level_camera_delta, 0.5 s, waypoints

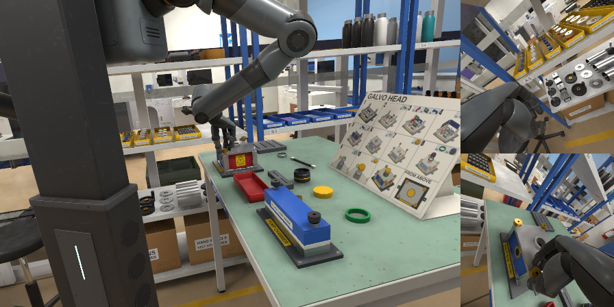R -48 269 1023, 0 100 0, 56 0 83, 24, tips 17 26 124, 25 67 124, 6 67 124, -13 41 61. L -592 289 1116, 1 100 0, 46 -1 -89, 12, tips 16 -32 123, 25 -61 124, 6 -61 125, -13 -40 67. Base. Camera 377, -2 28 96, 100 8 0

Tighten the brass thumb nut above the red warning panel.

R500501498500408500501t500500500i500499500m500500500r500500500 L500500500t500500500i500500500m500500500r500500500 B500500500
